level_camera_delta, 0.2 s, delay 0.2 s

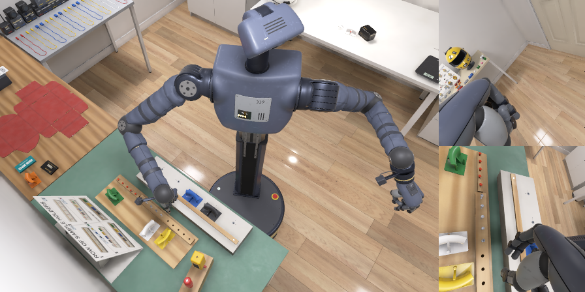R -268 1297 527, 8 95 -31, -22 32 92, 22, tips 15 28 124, 24 65 125, 6 65 125, -10 40 66, -21 40 59. L 613 1101 436, 0 100 -1, -53 0 85, 0, tips 21 -44 80, 18 -47 124, 6 -44 74, -10 -40 66, -22 -38 60. Base. Camera 1444, -3 84 55, 100 3 0

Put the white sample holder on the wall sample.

R405537480498445500501t500500500i500500500m500500500r500500500l500500499 L500500500t501500500i499498501m500500500r500501500l500500500 B500500500
